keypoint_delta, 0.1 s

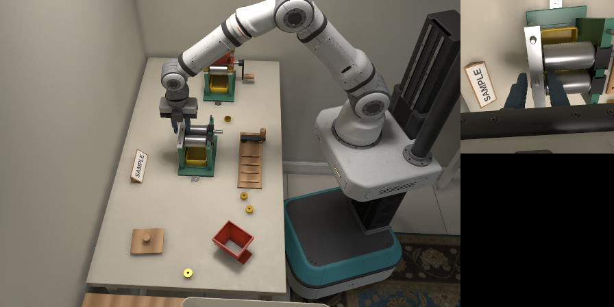R -161 1009 928, 1 100 0, 100 -1 -5, 28. Base. Camera 1142, 0 77 63, 100 1 0

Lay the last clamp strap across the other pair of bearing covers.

R500492499501501501501501501
